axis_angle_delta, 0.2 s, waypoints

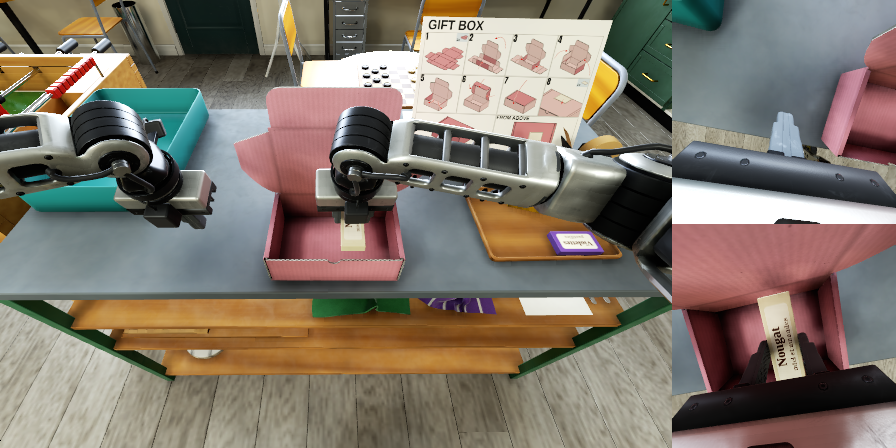R 450 -28 947, 31 0 -95, 1 -100 1, 39. L 431 233 955, 26 0 -97, 0 -100 0, 0. Base. Head 0 52. Camera 116 0 1346, 62 0 -78, 0 -100 0

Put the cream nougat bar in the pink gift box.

right position: 0.2 5.1 -0.1; rotation: -0.08 0.03 -1.00 0.5; gripper: 2.9
left position: 0.0 0.0 0.0; rotation: -0.20 0.63 -0.75 0.1
base: 0.0 0.0 0.0
